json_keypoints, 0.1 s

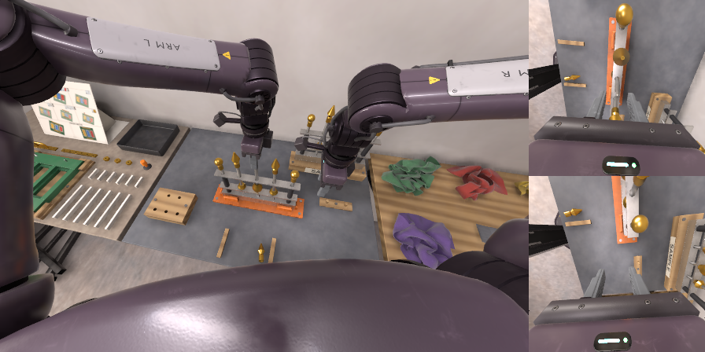R 364 -203 1142, 0 0 -100, 95 -31 0, 43. L 471 -22 1152, 1 1 -100, 95 -31 1, 38. Base. Camera 127 -10 1579, 55 -6 -83, -11 -99 0
{"right": {"points": [364.6, -203.1, 1261.7, 334.5, -193.3, 1141.8, 394.0, -212.7, 1141.6]}, "left": {"points": [469.2, -23.8, 1271.8, 498.2, -31.4, 1152.0, 443.0, -13.5, 1151.6]}, "base": [0.0, 0.0, 0.000]}

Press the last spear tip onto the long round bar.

{"right": {"points": [364.3, -202.9, 1261.8, 334.2, -193.2, 1141.9, 393.7, -212.6, 1141.7]}, "left": {"points": [467.8, -21.9, 1295.4, 496.9, -29.1, 1175.7, 441.4, -11.9, 1175.2]}, "base": [0.0, 0.1, 0.000]}
